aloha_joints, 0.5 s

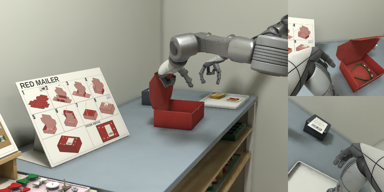R joints 84 101 -99 131 52 -52 78, 559 -444 878, 0 0 -100, 97 -23 0, 62, tips 12 12 134, 25 90 135, 7 90 135, -11 44 71. L joints 68 89 -56 122 111 -44 49, 575 232 982, -25 -62 -75, -97 23 13, 58, tips 10 0 134, 16 -102 135, 7 -47 80, -11 -43 71. Torso joints 568. Camera 222 1728 1259, 30 -93 -21, -95 -31 0
[1.179, 1.546, -0.979, 2.121, 1.941, -0.774, 0.858, 0.56, 0.010, 0.000, 0.134, 0.016, -0.102, 0.135, 0.007, -0.047, 0.080, -0.011, -0.043, 0.071, 1.471, 1.769, -1.734, 2.284, 0.907, -0.909, 1.368, 0.60, 0.012, 0.012, 0.134, 0.025, 0.090, 0.135, 0.007, 0.090, 0.135, -0.011, 0.044, 0.071, 0.568]

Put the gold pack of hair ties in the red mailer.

[1.179, 1.545, -0.979, 2.120, 1.940, -0.773, 0.857, 0.56, 0.010, 0.000, 0.134, 0.017, -0.101, 0.135, 0.007, -0.047, 0.080, -0.011, -0.043, 0.071, 1.351, 1.933, -1.761, 2.154, 0.955, -0.690, 1.184, 0.60, 0.013, 0.012, 0.134, 0.025, 0.090, 0.135, 0.007, 0.090, 0.135, -0.011, 0.044, 0.071, 0.568]
